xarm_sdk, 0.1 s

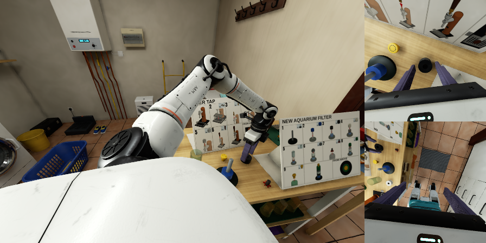R 370 41 373, 0 0 -100, 0 -100 0, 128. L 519 434 41, 0 0 -100, 90 43 0, 67. Base. Head 77 32. Camera 91 87 523, 20 82 -53, 97 -23 0
right.set_servo_cartesian([370.4, 40.9, 373.5, -180.0, 0.0, 0.0])
right.set_gripper_position(850)
left.set_servo_cartesian([519.5, 434.4, 40.7, -179.9, 0.0, 115.4])
left.set_gripper_position(445)
base.move(0.0, 0.0, 0.0)
head.move(76.5, 32.3)

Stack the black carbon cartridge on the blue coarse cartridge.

left.set_servo_cartesian([519.6, 434.3, 22.2, -180.0, 0.0, 115.3])
